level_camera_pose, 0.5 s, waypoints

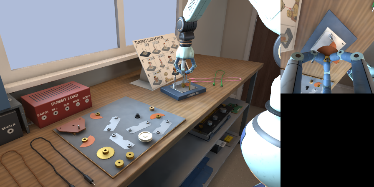R 222 330 983, 1 100 0, 66 -1 -75, 14, tips 0 -16 132, 14 8 131, -13 6 132. Base. Camera 1234, -1 40 91, 100 3 0
R555583496501600500566499425014t500500500i500500500m500500500 B500500500

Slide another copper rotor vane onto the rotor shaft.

R555586496501600500567499425001t500509494i488491490m511492492
